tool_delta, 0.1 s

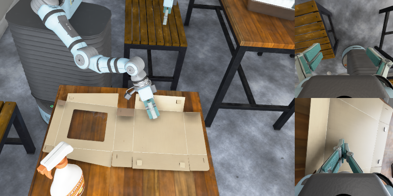R 112 873 691, 42 84 -35, 13 -43 -89, 0. L 190 835 1393, 0 100 0, -15 0 -99, 120. Camera 1610, 7 74 67, 100 -10 0

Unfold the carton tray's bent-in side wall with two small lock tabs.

R515492497515502512500 L500500500500500500500
